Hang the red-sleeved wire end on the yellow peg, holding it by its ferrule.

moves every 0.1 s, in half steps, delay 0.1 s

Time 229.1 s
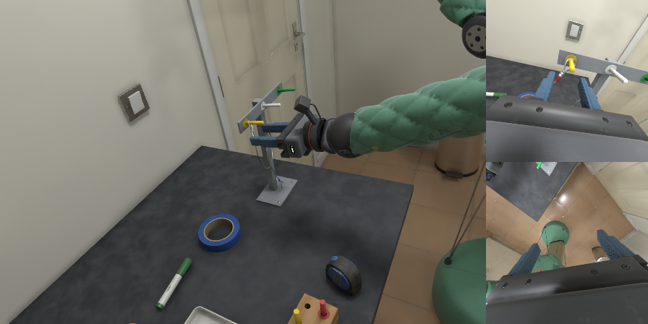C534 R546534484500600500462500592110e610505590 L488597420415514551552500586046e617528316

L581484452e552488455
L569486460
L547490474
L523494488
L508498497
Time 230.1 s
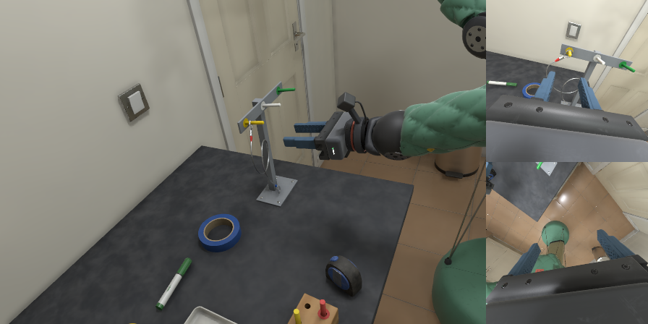C534 R546534484500600500462500592110e610505590 L505594409415514551552500586046e631523304

L506494498
L504496500
hold
hold
hold
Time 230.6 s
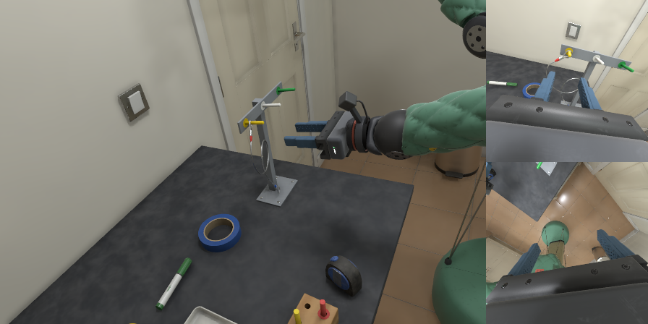C534 R546534484500600500462500592110e610505590 L505593409415514551552500586046e632523304

hold
hold
hold
hold
hold
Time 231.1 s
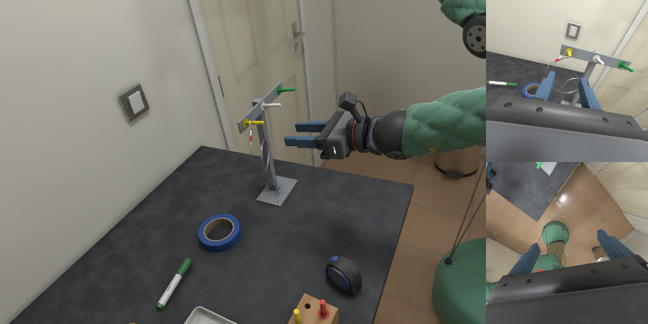C534 R546533484500600500462500592110e610505590 L505593409415514551552500586046e632523304

hold
hold
hold
hold
hold
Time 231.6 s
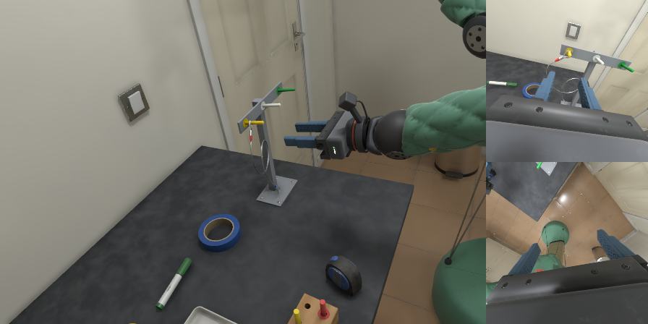C534 R546534484500600500462500592110e610505590 L505593409415514551552500586046e632523304

done
